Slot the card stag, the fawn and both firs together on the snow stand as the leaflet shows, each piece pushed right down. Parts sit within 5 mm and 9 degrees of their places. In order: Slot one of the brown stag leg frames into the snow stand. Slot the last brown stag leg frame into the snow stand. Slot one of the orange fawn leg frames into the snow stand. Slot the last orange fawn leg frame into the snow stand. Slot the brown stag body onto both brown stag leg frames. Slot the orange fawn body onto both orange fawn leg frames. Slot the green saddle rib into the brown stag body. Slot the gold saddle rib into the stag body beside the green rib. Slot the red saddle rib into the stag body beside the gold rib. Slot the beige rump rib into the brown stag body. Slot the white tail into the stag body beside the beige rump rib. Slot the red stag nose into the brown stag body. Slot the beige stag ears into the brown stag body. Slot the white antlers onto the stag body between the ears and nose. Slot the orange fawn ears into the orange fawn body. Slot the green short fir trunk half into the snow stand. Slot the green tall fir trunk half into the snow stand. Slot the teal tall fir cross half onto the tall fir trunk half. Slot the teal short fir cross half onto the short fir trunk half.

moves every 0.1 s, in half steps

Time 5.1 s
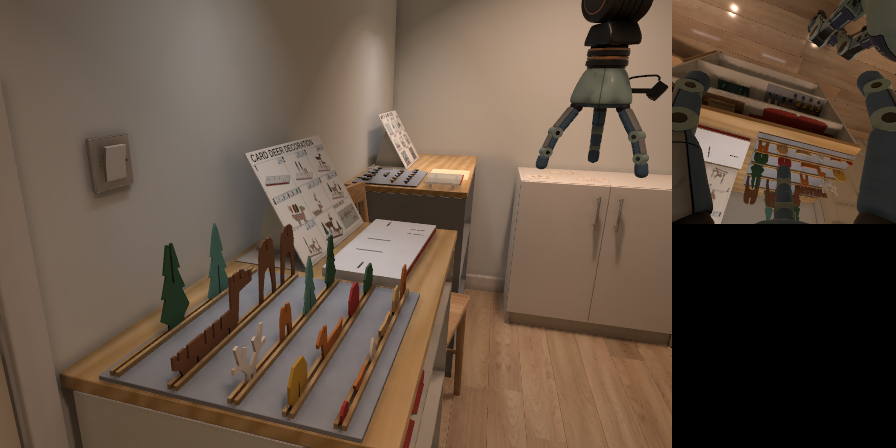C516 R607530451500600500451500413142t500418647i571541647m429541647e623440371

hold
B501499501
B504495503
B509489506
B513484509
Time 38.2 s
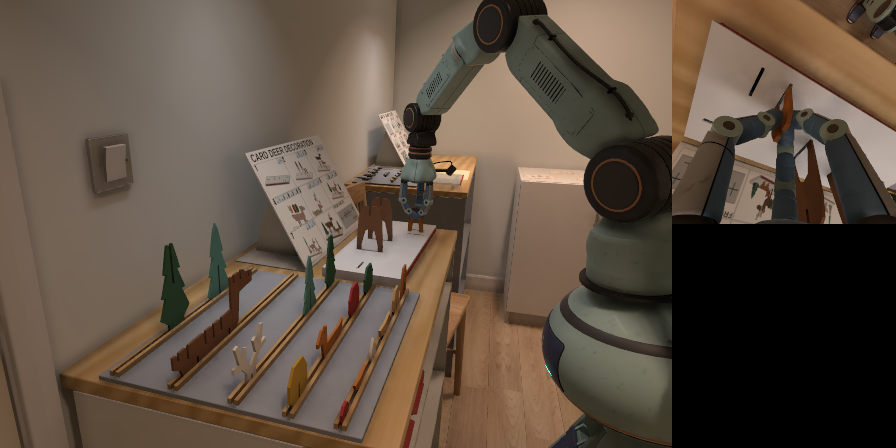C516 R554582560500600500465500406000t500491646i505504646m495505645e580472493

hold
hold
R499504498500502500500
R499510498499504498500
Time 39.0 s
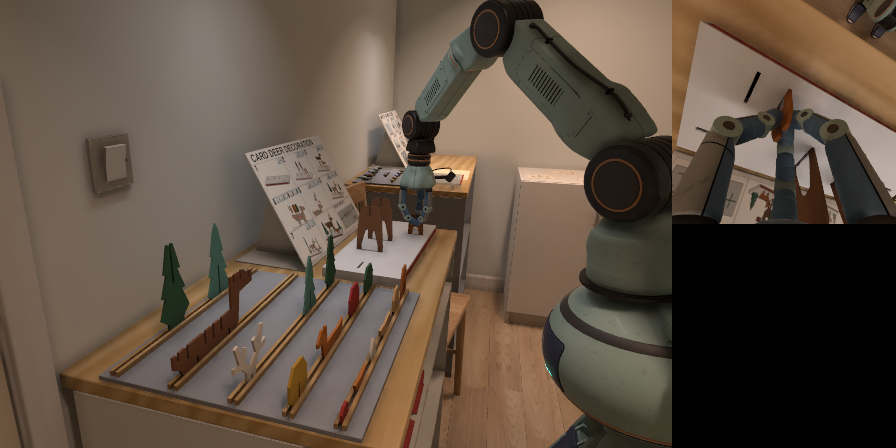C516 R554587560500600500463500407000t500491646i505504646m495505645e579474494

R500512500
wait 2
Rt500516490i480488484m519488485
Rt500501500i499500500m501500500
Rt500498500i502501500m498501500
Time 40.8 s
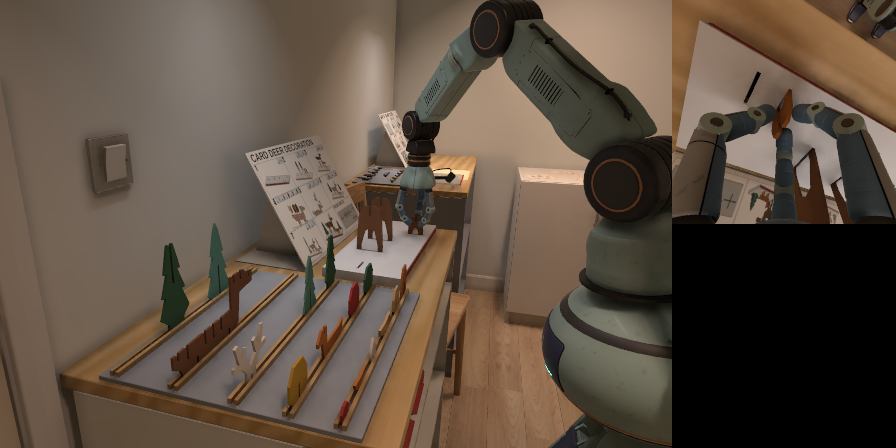C516 R554586560500600500463500407020t500482646i515509646m485509647e579474494

R500462500
R498454496
R496456482500504500500
R492464467500510500500
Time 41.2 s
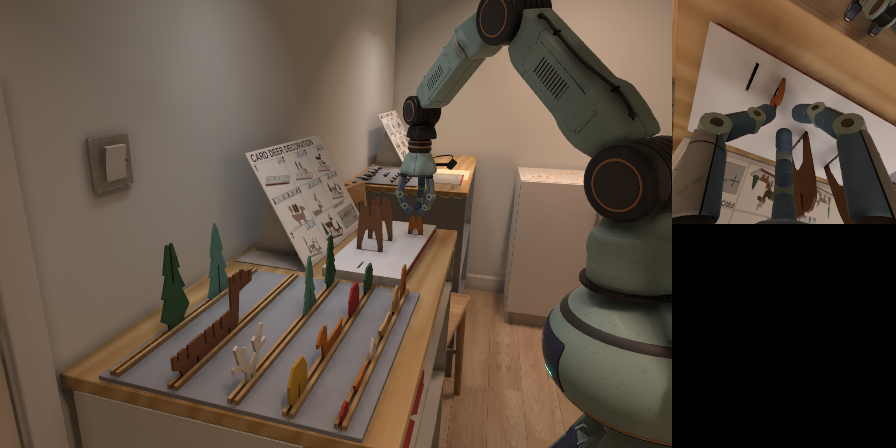C516 R553577557500600500461500408020t500482646i515509646m484509647e581469490

R488472453500518500500
R486478440498526501500
R485484437498532501500
R484488435500534500500
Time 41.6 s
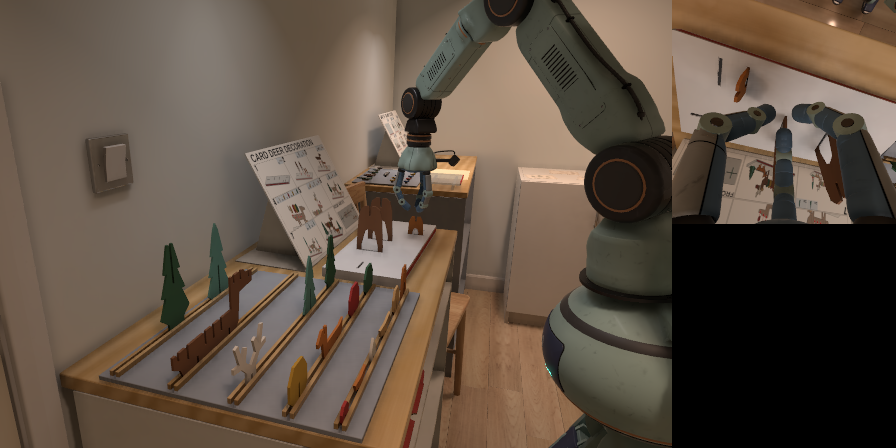C516 R550572544500600500443500418020t500482646i515509646m484509647e581462481

R485490432499536498500
R484490430497536499500
R483492433498536501500
R483494433500536500500
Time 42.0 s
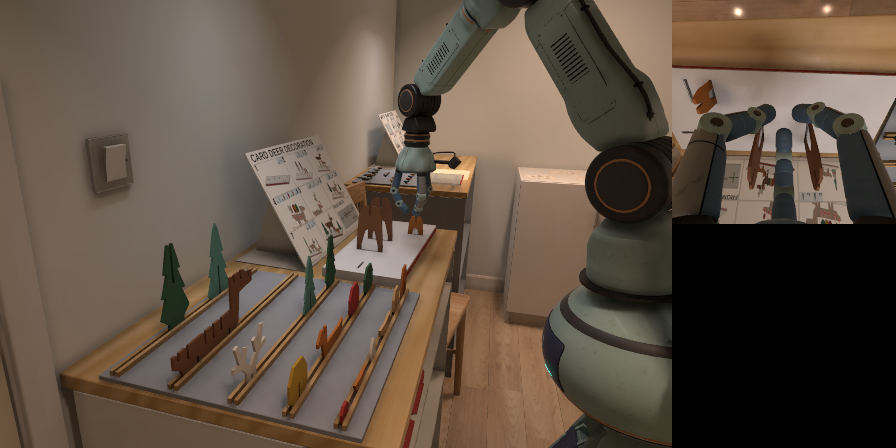C516 R546570529500600500422500437020t500482646i515509646m484509647e581456471

R482494431500538500500
R483494433498536501500
R485496432498536501500
R483498433498536501500
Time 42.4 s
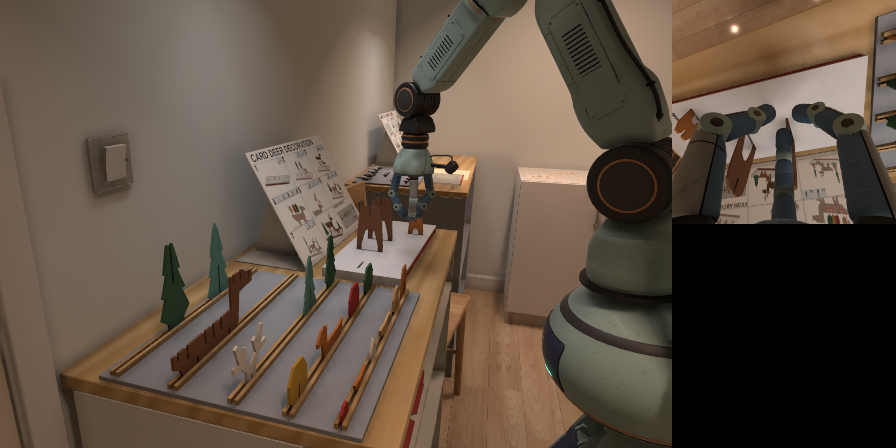C516 R543569514500600501408500461020t500482646i515509646m484509647e582451462

R482500431498536501500
R483500433498536501500
R485500432497536499500
R485502432497536499500
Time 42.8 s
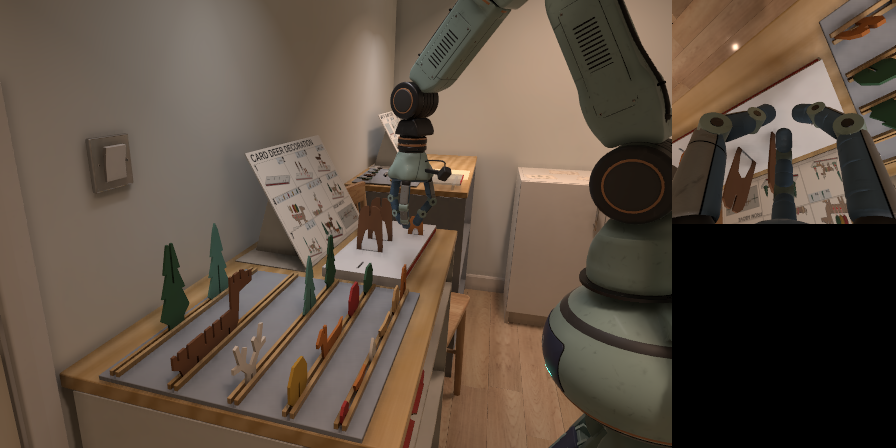C516 R539570498500600500401500488020t500482646i515509646m484509647e583448455

R482504431500538500500
R483506433500536500500
R484508430498536501500
R484510435498534501500
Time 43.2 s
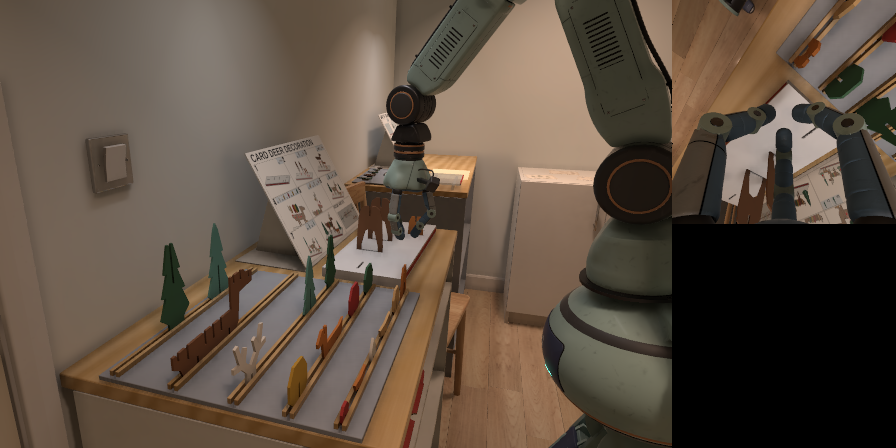C516 R535571483500600500401500516020t500482646i515509646m484509647e584447449

R486514439498530501500
R487520442498524501500
R490522458498514501500
R493522475
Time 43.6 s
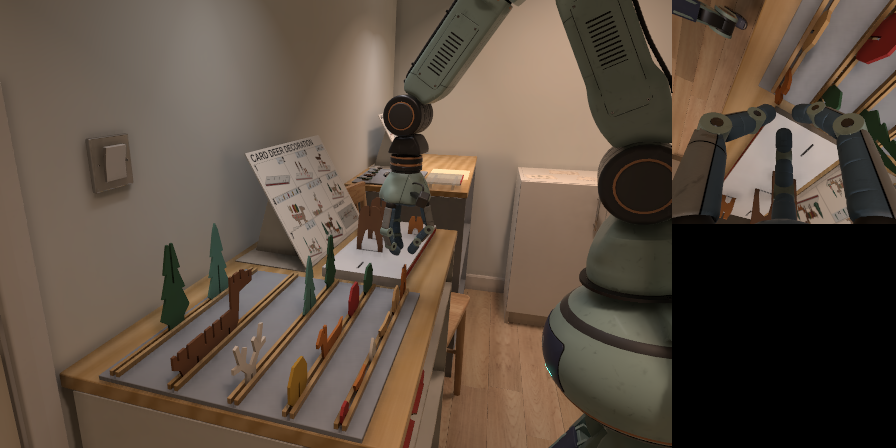C516 R533576473500600500405500531020t500482646i515509646m484509647e582447446

R498514490500502500500
hold
R500500500
hold
R500502500
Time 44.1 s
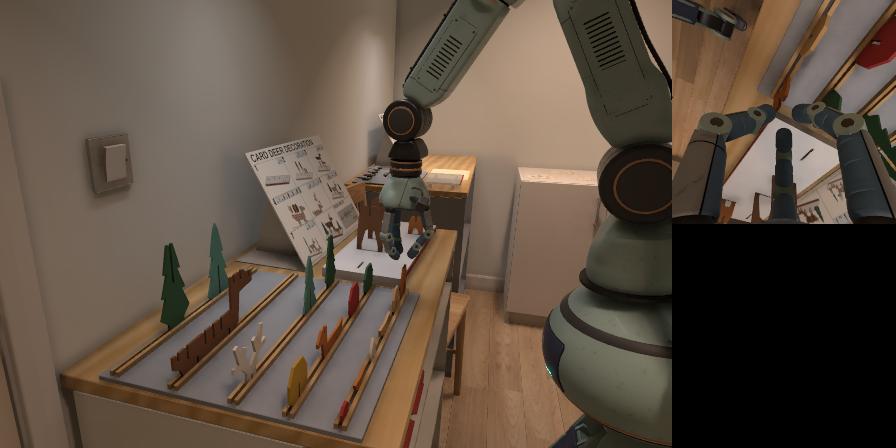C516 R533577472500600500405500531020t500482646i515509646m484509647e581447446

R502510495
R505522491
R504532494
R501536497t500504500i496498500m504498500
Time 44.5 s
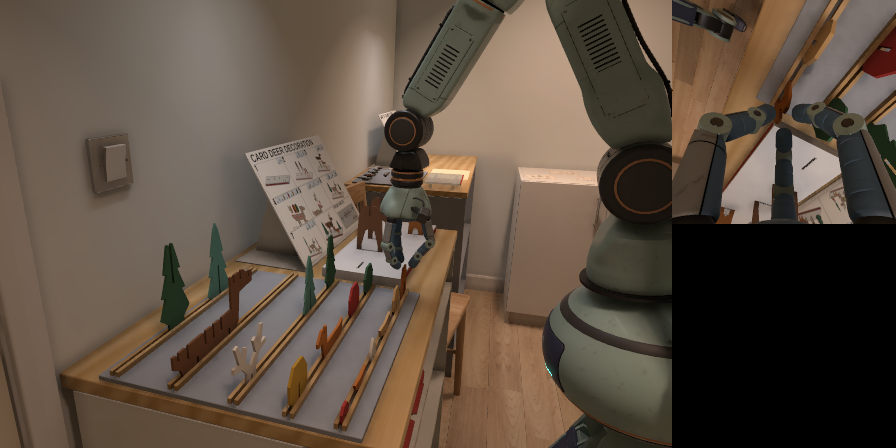C516 R533582471500600500405500531020t500482646i515509646m484509647e578449447

R499534498
R500530500t500504500i496498500m504498500
R500518500t500504500i496498500m505497500
Rt500504500i496498500
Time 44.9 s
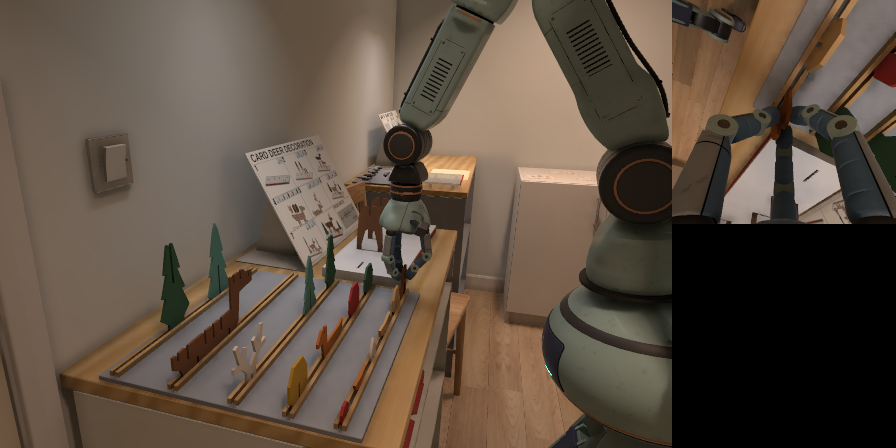C516 R533587470500600500405500531009t500487646i511506647m489506647e573452450

Rt500504500i496497500m505497500
Rt500499500i495497500m501499500
Ri495497500
Rt500501499i496497499m502498499
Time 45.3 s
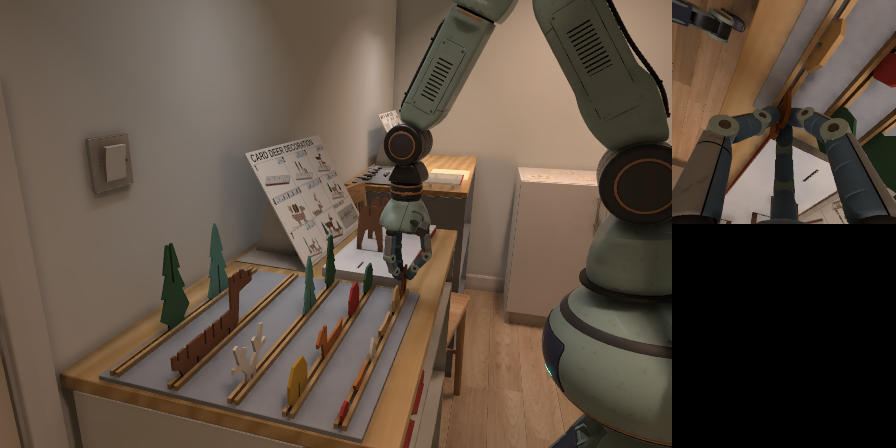C516 R533587470500600500405500531006t500486647i507505648m491505647e573451450

R500498500t500515493i485491489m517490489
R500486500t500526484i472483474m530483475
R502472504t500533477i465479462m536479463
R505462515498498501500
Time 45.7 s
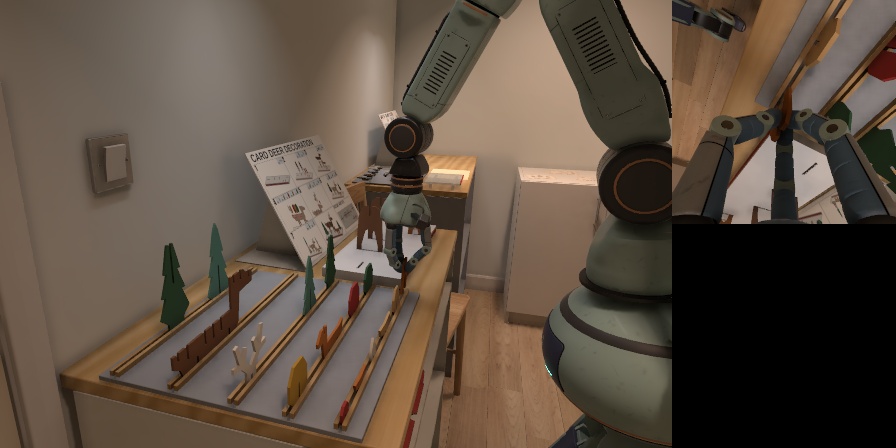C516 R533583471500600500405500531000t500490646i504504646m495504645e576450448

R508458532498494501500t500530478
R513456553500482500500i467479464
R517460571502474499500
R518464580502468499500
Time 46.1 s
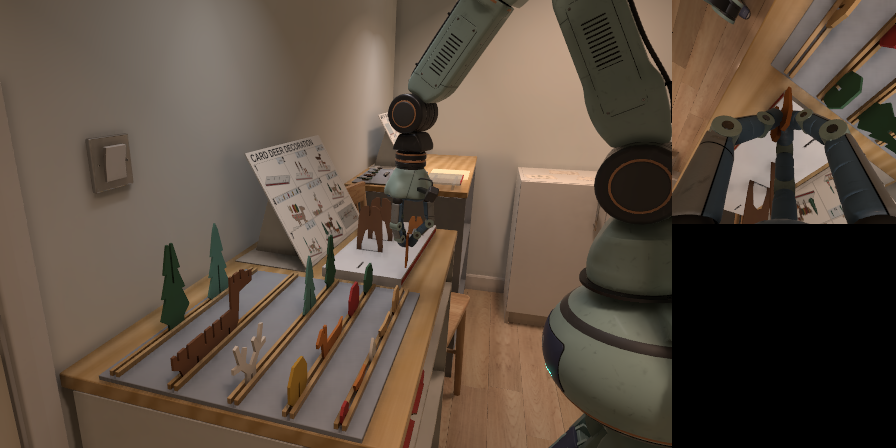C516 R537574484499600500401499516000t500491645i504504646m495504645e582447449

R518468580500464500500
R519472581500462500500
R521476581502462499500
R521478581501462497500
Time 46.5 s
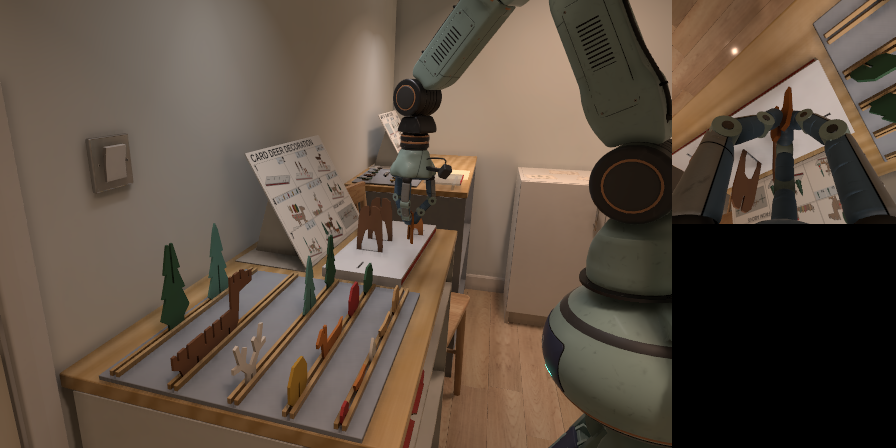C516 R541568502499600499401499487000t500491645i504504646m495504645e585448454

R521480585501462497500
R521484585502464499500
R520486583502462499500
R520486583502462499500
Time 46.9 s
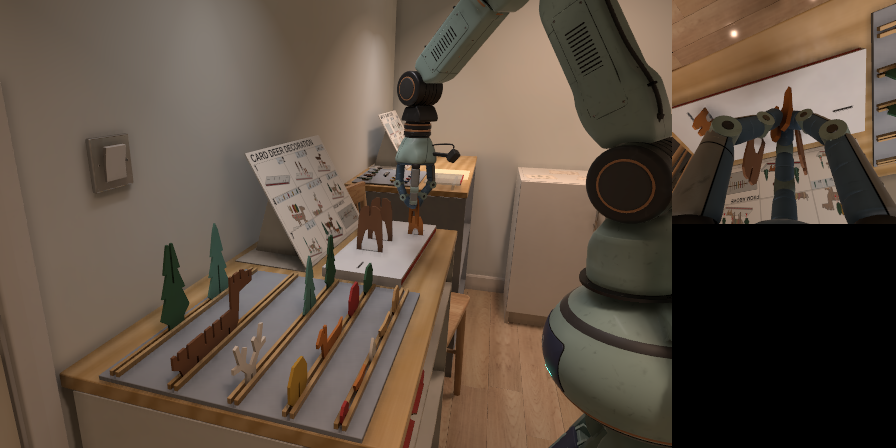C516 R545564520500600499409499459000t500491645i504504646m495504645e584450462

R521490585502462499500
R521494587503462501500
R521496585503462501500
R521500585502462499500
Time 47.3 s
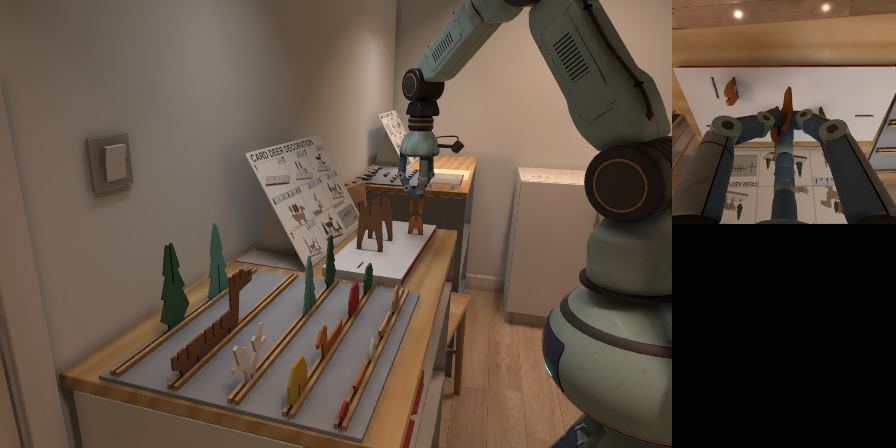C516 R550562539500600499424499435000t500491645i504504646m495504645e584455472

R522506582502464499500
R521514585500462500500
R520522583500462500500
R518534575503464501500
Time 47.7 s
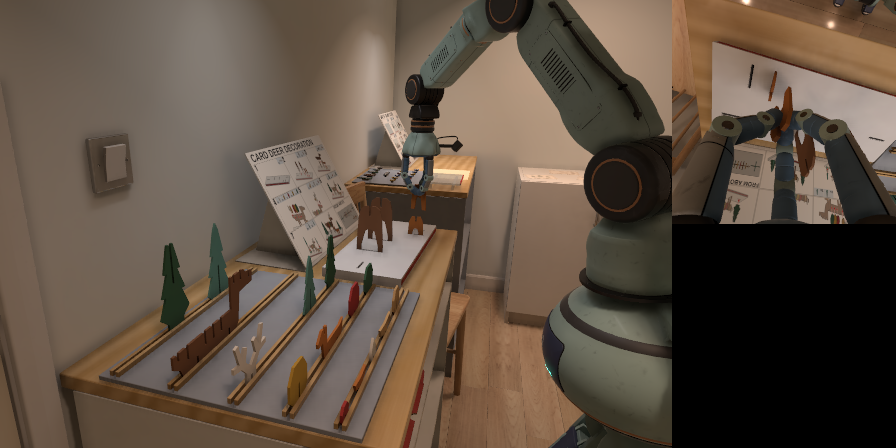C516 R554566558500600499446499416000t500491645i504504646m495504645e583464485

R517542567503466501500
R515554553502472499500
R509562535502480499500
R505556520503488501500
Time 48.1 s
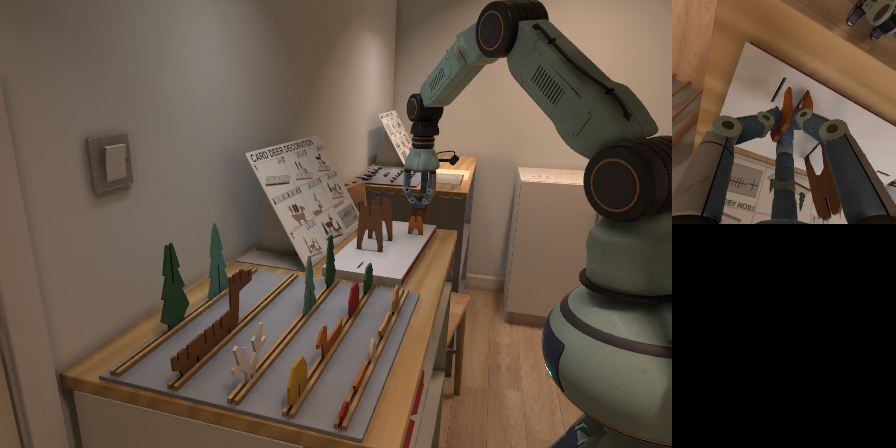C516 R557578568500600499463499407000t500491645i504504646m495504645e582474496

R501538508
R501518502
R500506500500500500500
hold
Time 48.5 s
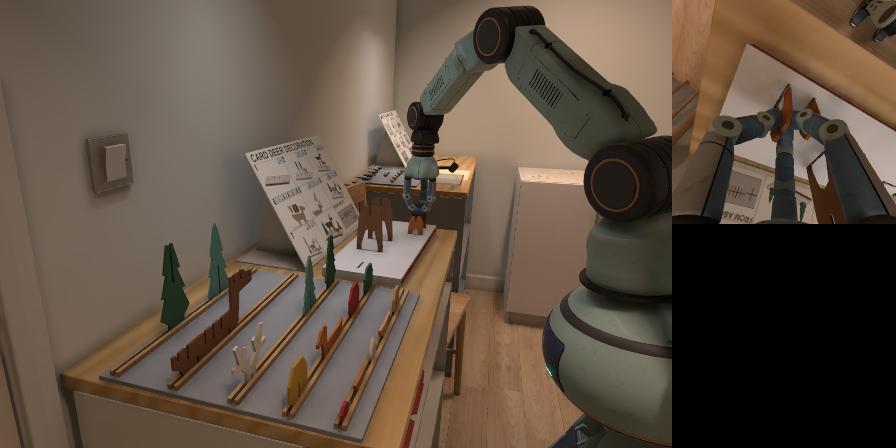C516 R557582569500600499464499407000t500491645i504504646m495504645e582477498

hold
R497506499502498499500
R497512499502496499500
R499518498
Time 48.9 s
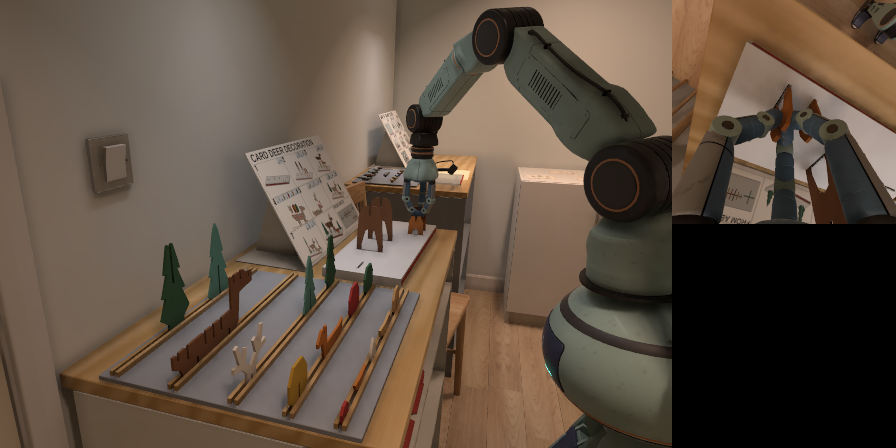C516 R557583569500600500466500406000t500491645i504504646m495504645e582477498

R500520500
R500522500
R498528501m534479465
R496528502
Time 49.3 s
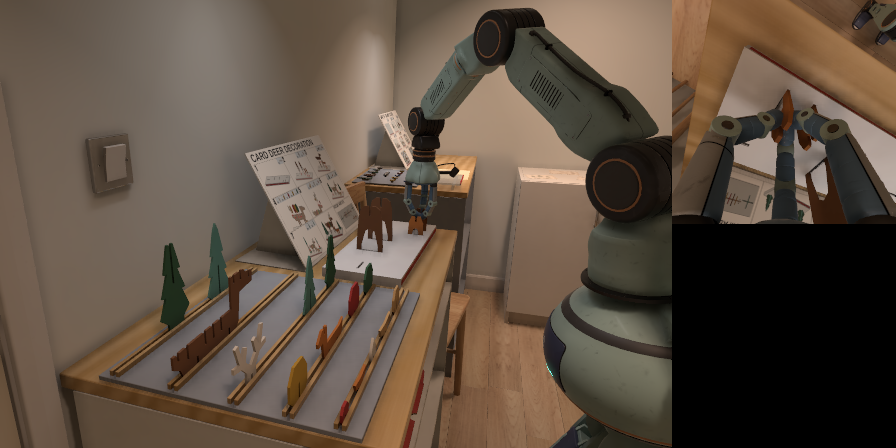C516 R558585568500600501466501406000t500492645i505505645m496505645e582478499

hold
hold
hold
R488518503497500499500
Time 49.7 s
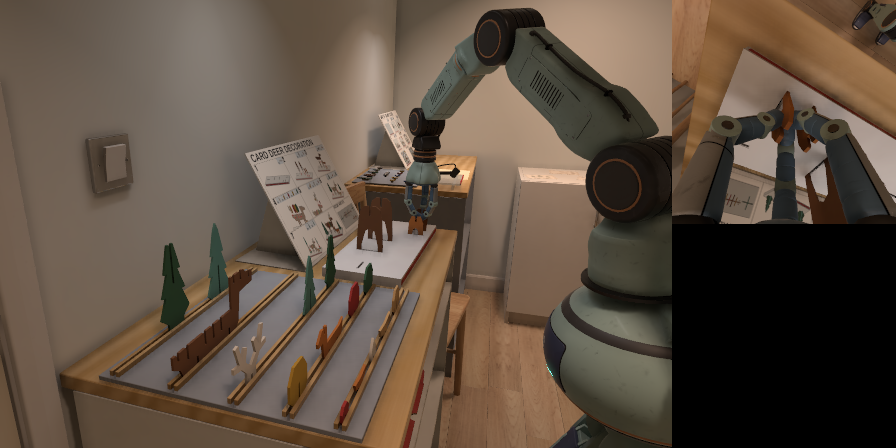C516 R558585568500600501466501406000t500492644i505505645m496505645e582478499

R488516503497500497500
R490514502496500495500
R490512502495502494500
R493510503493502494500
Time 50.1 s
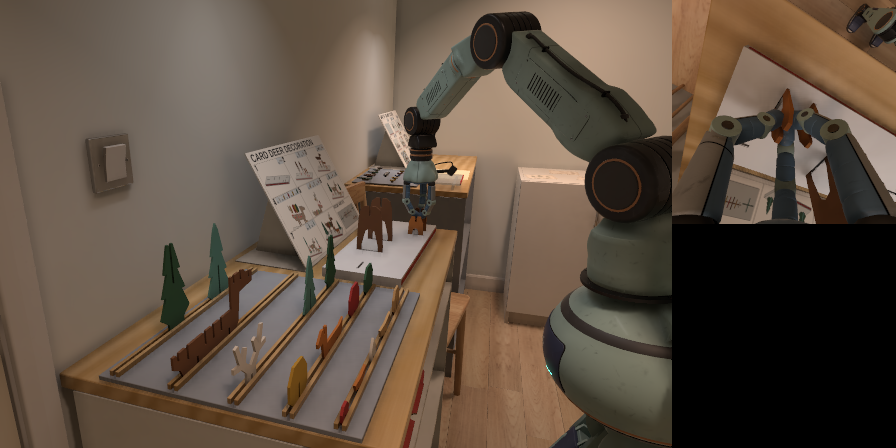C516 R557585569504600498465499406000t500492645i505505645m495505645e581479500

R495508502494500496500
R496494502497500497500
R499490498498500495500
R498492501496500495500
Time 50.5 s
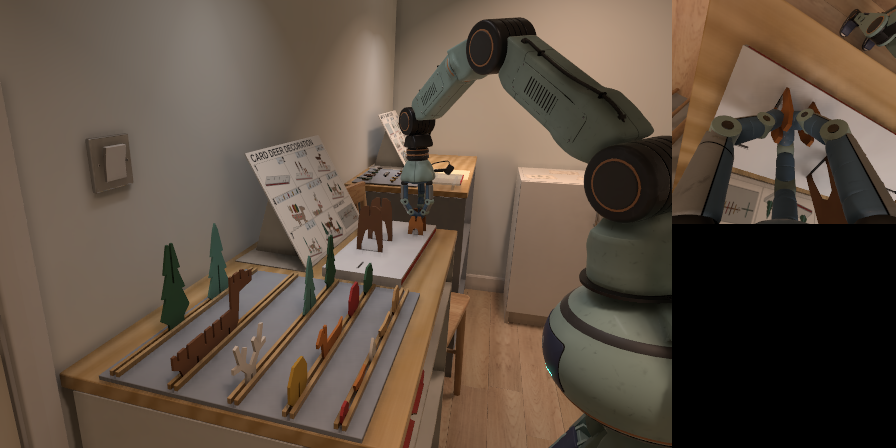C516 R557584569507600495465498406000t500492645i505505645m495505645e579482501

R498492501496502495500
R498490501
R500488500497500499500
hold
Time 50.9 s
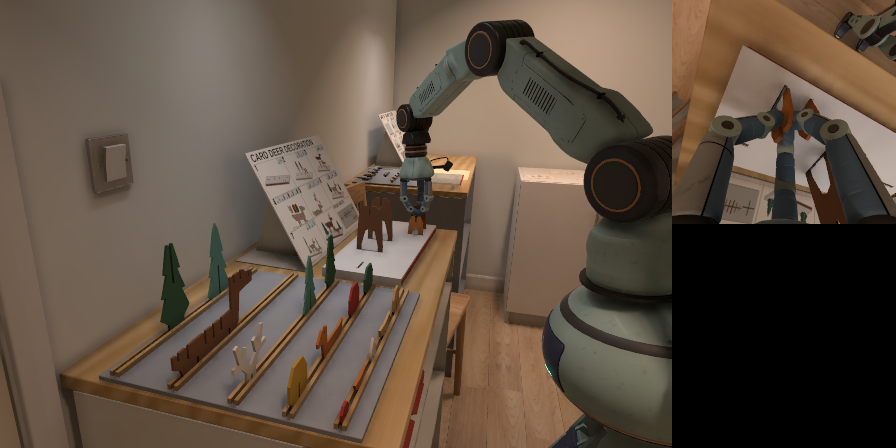C516 R557582569509599492464496407000t500492645i505505645m495505645e579483501

hold
hold
R503500501503500507500
R505502502504500514500
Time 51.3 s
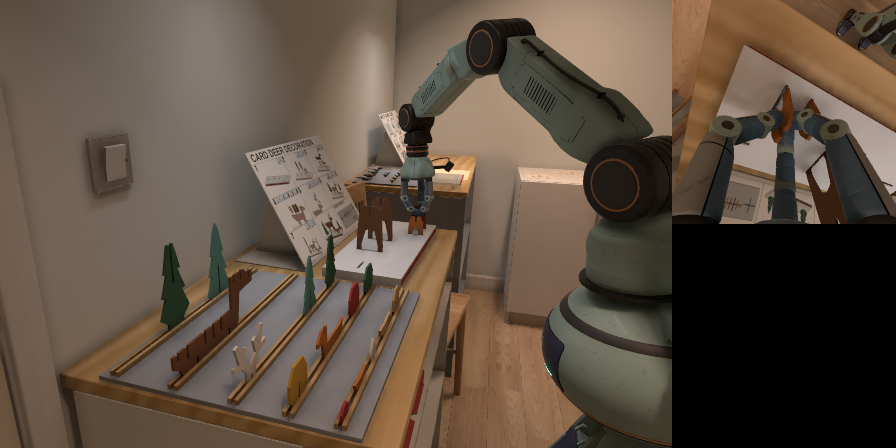C516 R557582569505600494464496407000t500492645i505505645m495505645e580482501

R504508500502500510500
R503514501
R500518500
R500518500
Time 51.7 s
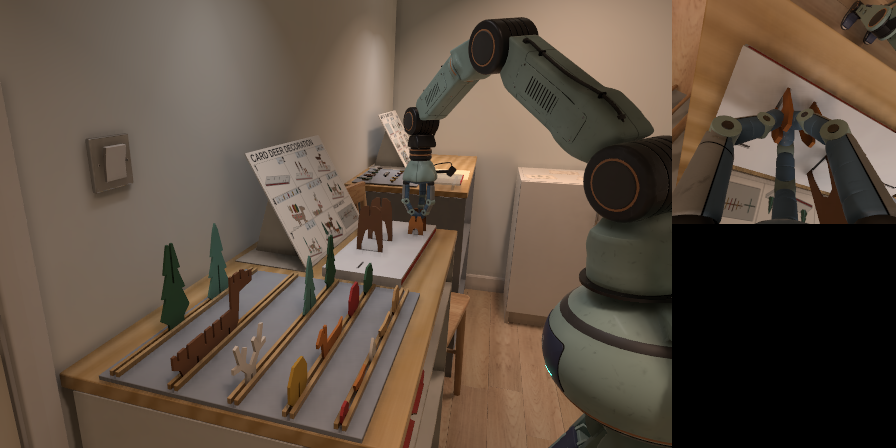C516 R557585569502600494464495407000t500492645i505505645m495505645e581482501

R500518500
R500516500
hold
hold
hold
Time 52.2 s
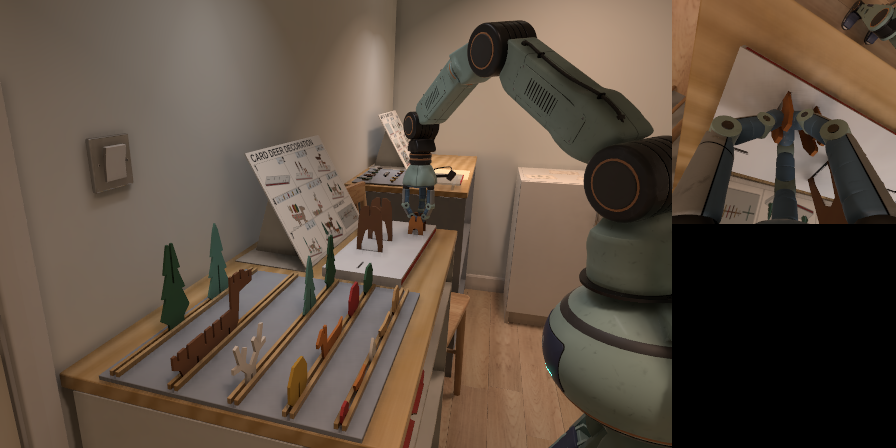C516 R557588569502600494464496407000t500492645i505505645m495505645e581483502

R500502500t500515491i480487485m520487485
Rt500499500i499500500m501500500
Rt500498500i502501500m498501500
Rt500497500i503502500m497502500
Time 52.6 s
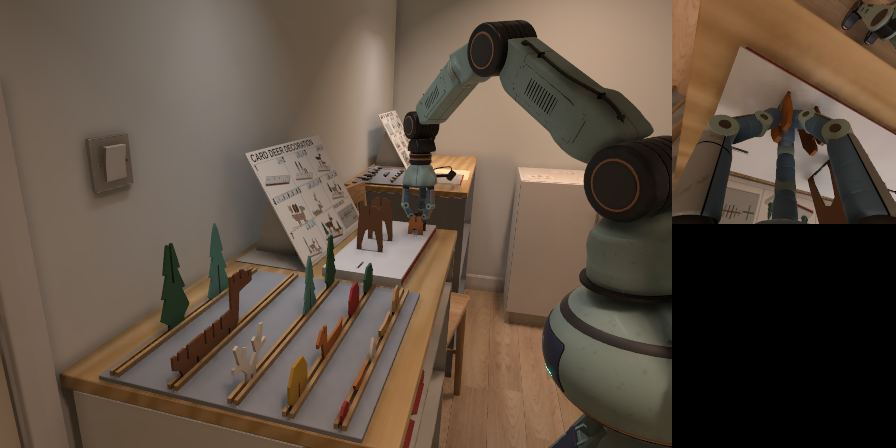C516 R557588569502600494464496407004t500489645i507506646m493506646e581483502

Rt500494500i507503499m493503499
Rt500491501i507503500m493502500
Rt500494501i507502501m494502501
Rt500499501m496501501
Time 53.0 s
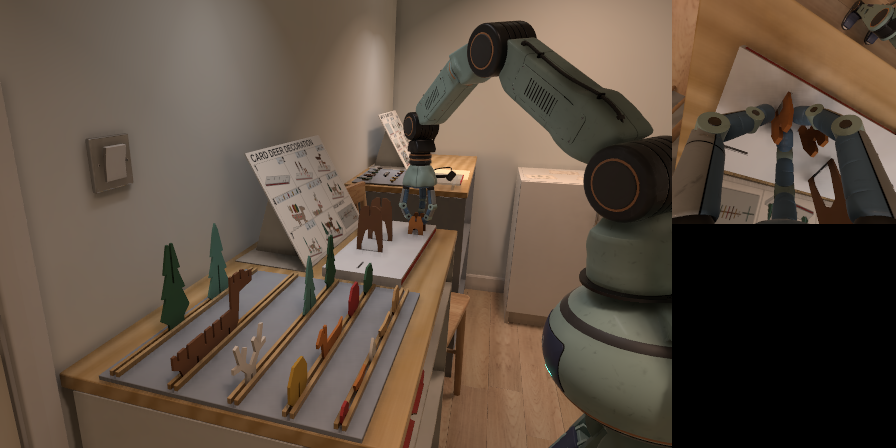C516 R557588569502600494464495407019t500481646i514509646m486509646e581483502

hold
Ri501500500
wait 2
R500486500t500499500
R500470500i501500500m499500500
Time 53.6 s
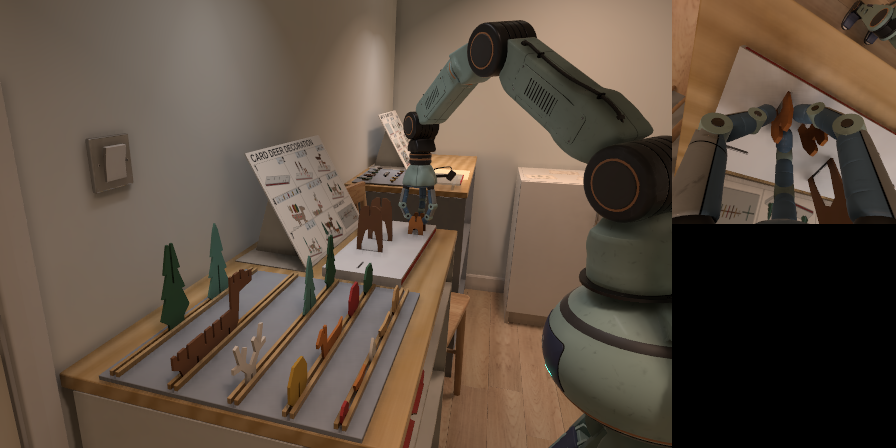C516 R557587569502600494464495407019t500482646i515509647m485509646e581482502

R500458500
R498452496
R493448484
R483444466
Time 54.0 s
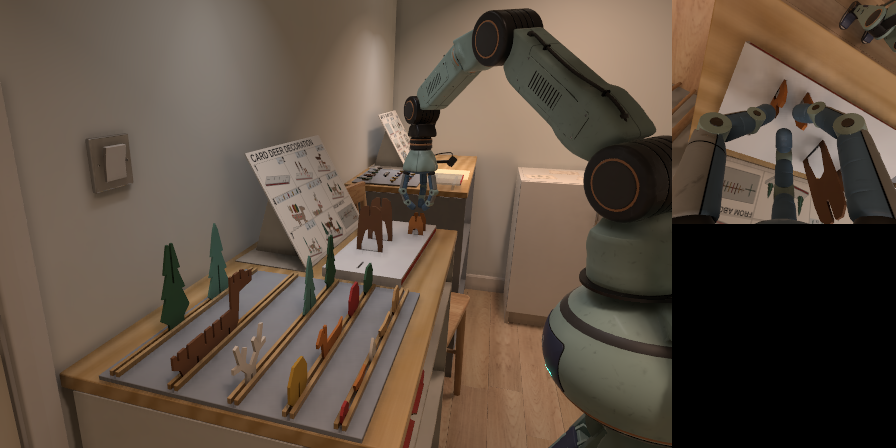C516 R557576568502600494464496407021t500482646i516509647m484509646e582477498

R466446443500506500500
R452454423500512500500
R444464413500520500500
R442472414500526500500
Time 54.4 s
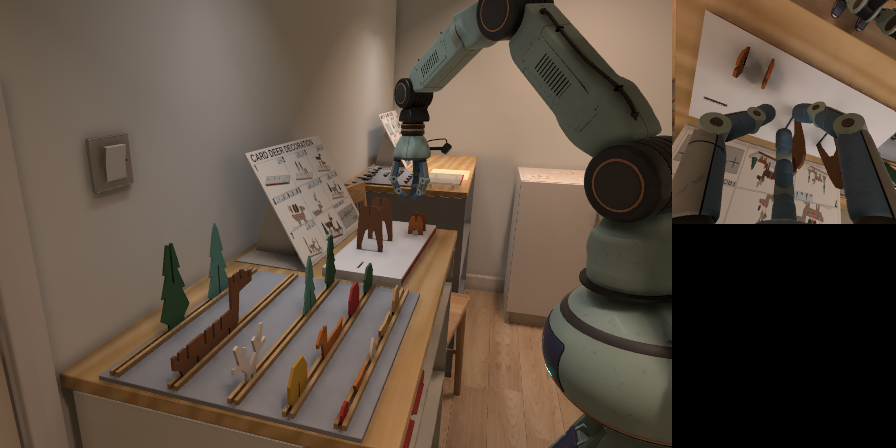C516 R545566550502600495454497412021t500482646i516509647m484509646e579464482

R438476411500530500500
R440480411500532500500
R440484411500534500500
R438486411500534500500
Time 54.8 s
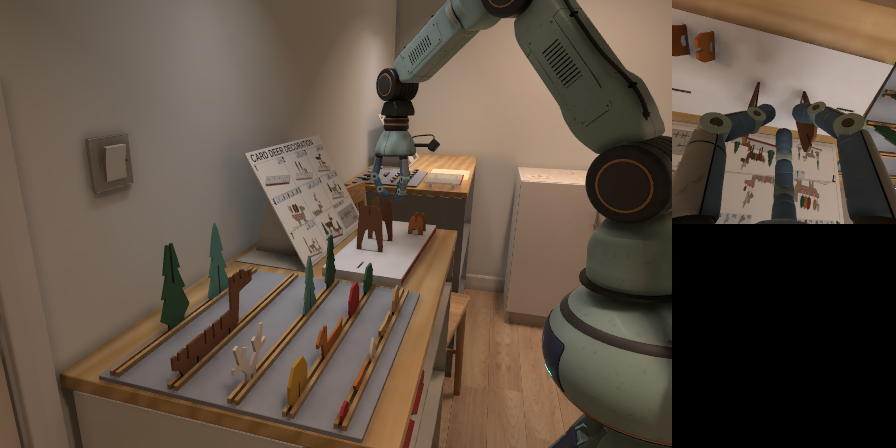C516 R534562533501600496436498424021t500482646i516509647m484509646e577459473

R436488410498534501500
R438490410498534501500
R438492410500534500500
R435494409500534500500
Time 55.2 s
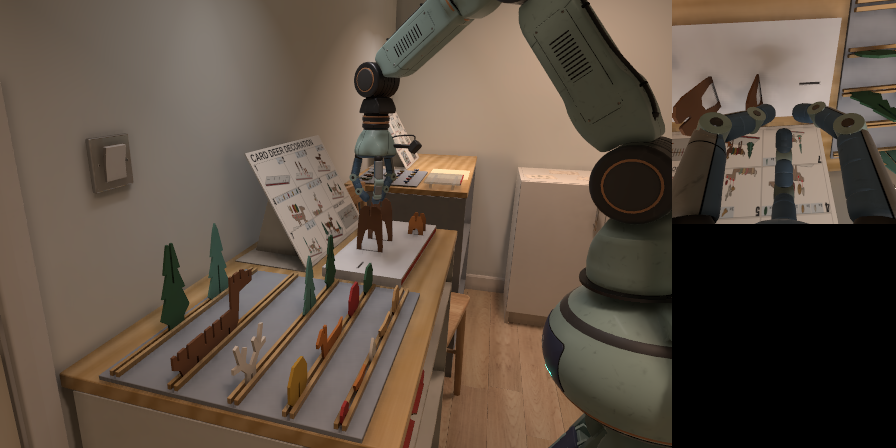C516 R520560513500600497418498443021t500482646i516509647m484509646e574455463

R436496410500534500500
R438496411500534500500
R438496411501534502500
R436498410501534502500
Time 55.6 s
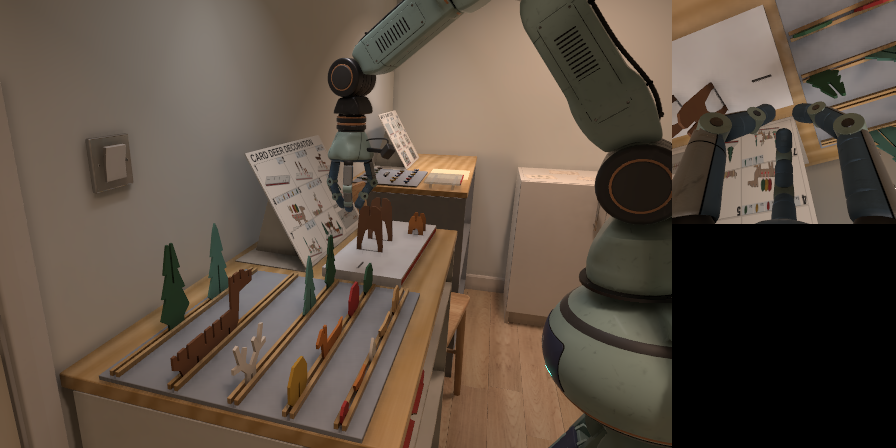C516 R506559493500600498406499466021t500482646i516509647m484509646e571454455

R436500410500534500500
R435500409500534500500
R435502409498534501500
R438502411498534501500
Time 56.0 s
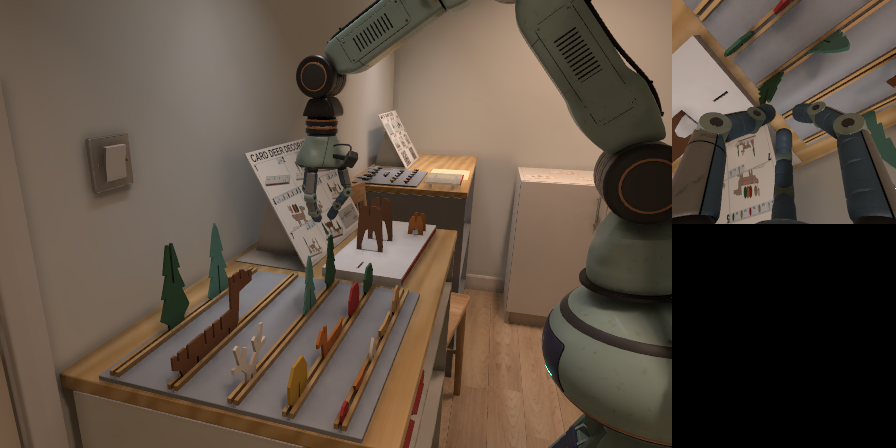C516 R492559473500600499400500491021t500482646i516509647m484509646e564457448

R436504410500534500500
R436504410500534500500
R436506410500534500500
R437508412500530500500
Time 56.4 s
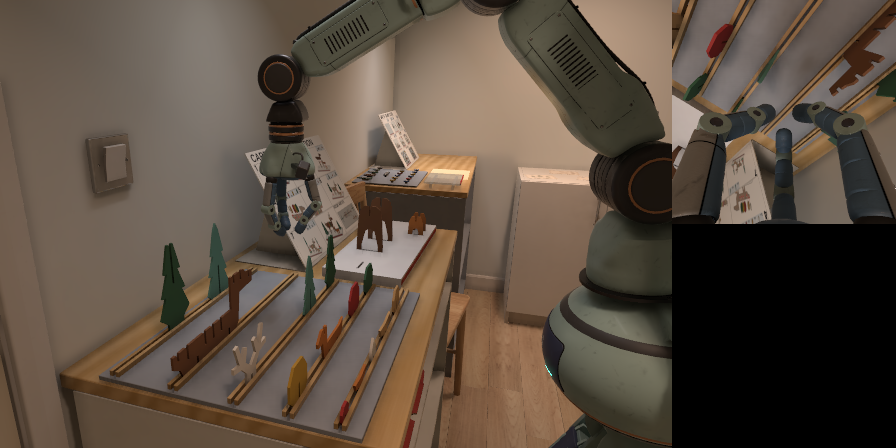C516 R478559453500600500402500517021t500482646i516509647m484509646e555462442

R436510410498524501500
R437510412498518501500
R437512414
R437516412
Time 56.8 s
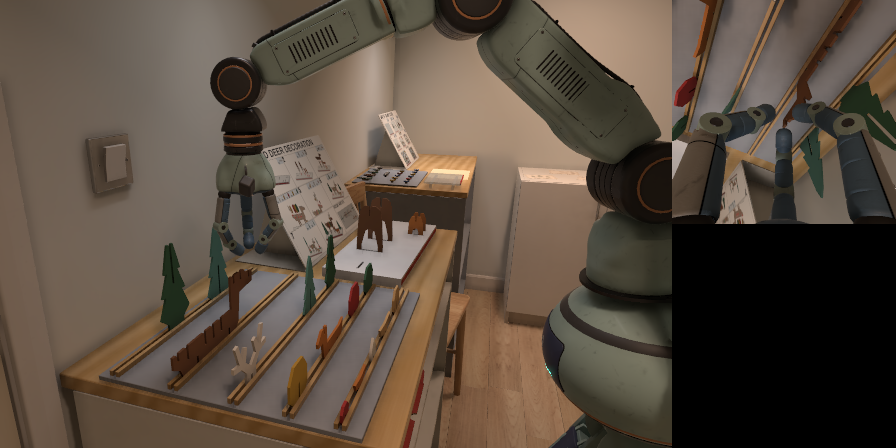C516 R463561434501600500405501531021t500482646i516509647m484509646e544472434

R444518424
R453520435
R467522456
R480522474500502500500
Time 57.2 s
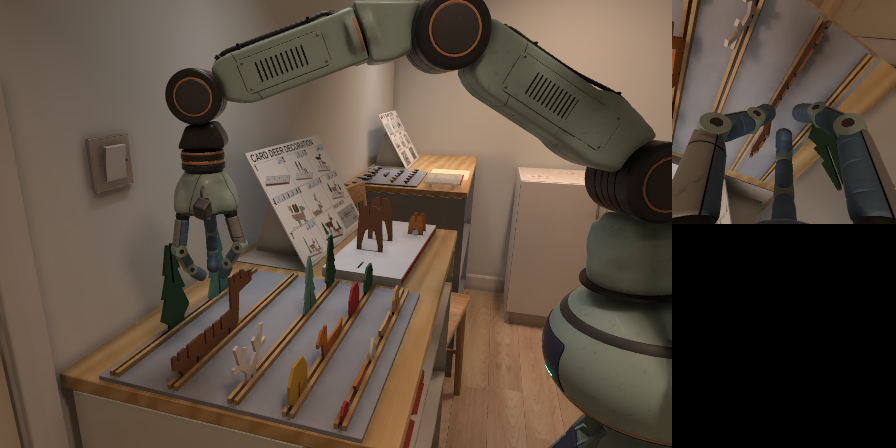C516 R453566420501600500405501531021t500482646i516509647m484509646e536484427

R491512489
hold
hold
hold
